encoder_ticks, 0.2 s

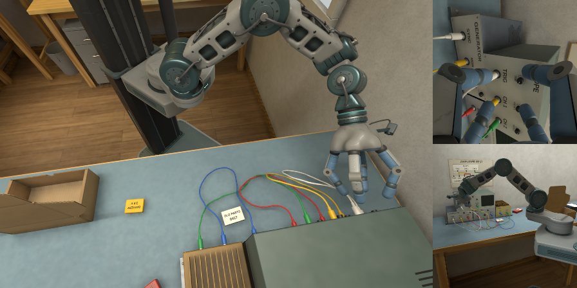R joints 17 -46 42 86 57 15 83, 780 -42 193, 62 -58 -53, -21 -77 60, 64, tips 0 -37 158, 46 0 159, 0 46 159, -36 0 158. Torso joints 577. Base. Camera 607 -381 664, -33 41 -85, 79 62 -1
2236,1521,2525,3030,2696,2218,2992,64,0,-37,158,46,0,159,0,46,159,-36,0,158,577,0,0,2048

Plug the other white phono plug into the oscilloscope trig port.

2221,1514,2436,3041,2689,2335,2946,61,0,-40,157,40,0,158,0,40,158,-40,0,157,577,0,0,2048
